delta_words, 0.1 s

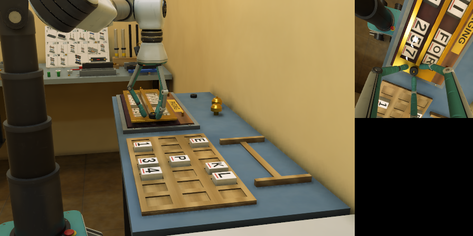R -70 315 1084, 0 100 -1, 100 0 8, 36, tips 0 -24 200, 21 12 200, -21 12 199. Base. Camera 360, 0 29 96, 100 0 0

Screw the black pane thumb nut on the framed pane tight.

R down 2 tipaway 0 open 1t500500500i500500500m500500500 B500500500
